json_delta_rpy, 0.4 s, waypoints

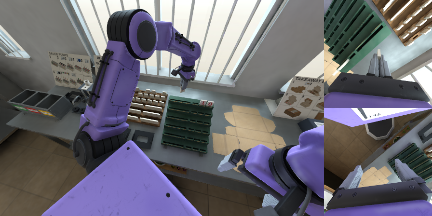R 258 -75 381, 0 0 -100, 0 100 0, 94. L 578 313 254, 0 1 -100, 38 93 1, 7. Base. Head 43 51. Camera 105 52 694, 46 43 -78, 68 -73 0

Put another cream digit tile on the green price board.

{"right": {"position": {"x": 0.1, "y": 0.2, "z": 0.0}}, "left": {"position": {"x": 2.8, "y": -89.6, "z": 16.2}, "rotation": {"roll": -0.8, "pitch": 0.1, "yaw": -31.5}, "grip": 0.00}}
